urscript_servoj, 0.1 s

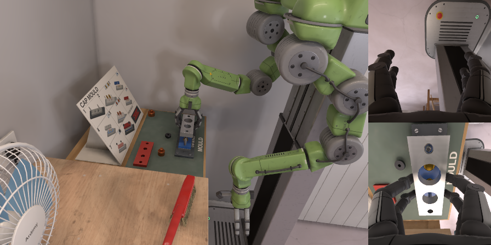R joints -17 -55 79 81 131 134 -31, 337 -118 905, 0 1 -100, -100 3 0, 49, tips 18 -32 146, 18 33 146, -18 33 146, -18 -32 146. L joints -8 -66 40 91 156 88 -108, 98 190 695, -17 0 -99, 0 -100 0, 126, tips 18 74 147, 18 -74 147, -18 -74 147, -18 74 147. Torso joints 757. Base. Camera 368 857 1520, -1 -85 -53, -99 -5 10
servoj([-0.2931, -0.9547, 1.3794, 1.4220, 2.2810, 2.3398, -0.5384]) # right
rq_move(156) # right
set_thumb([0.018, -0.032, 0.146]) # right
set_index([0.018, 0.033, 0.146]) # right
set_middle([-0.018, 0.033, 0.146]) # right
set_ring([-0.018, -0.032, 0.146]) # right
servoj([-0.1396, -1.1586, 0.6930, 1.5822, 2.7157, 1.5315, -1.8884]) # left
rq_move(0) # left
set_thumb([0.018, 0.074, 0.147]) # left
set_index([0.018, -0.074, 0.147]) # left
set_middle([-0.018, -0.074, 0.147]) # left
set_ring([-0.018, 0.074, 0.147]) # left
set_torso([0.757])
set_base([0.000, 0.000, 0.0000])

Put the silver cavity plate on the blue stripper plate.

servoj([-0.2931, -0.9496, 1.3778, 1.4185, 2.2813, 2.3391, -0.5373]) # right
rq_move(186) # right
set_thumb([0.018, 0.001, 0.133]) # right
set_index([0.018, -0.015, 0.123]) # right
set_middle([-0.018, -0.015, 0.124]) # right
set_ring([-0.018, 0.015, 0.124]) # right
set_base([0.000, 0.000, -0.0001])
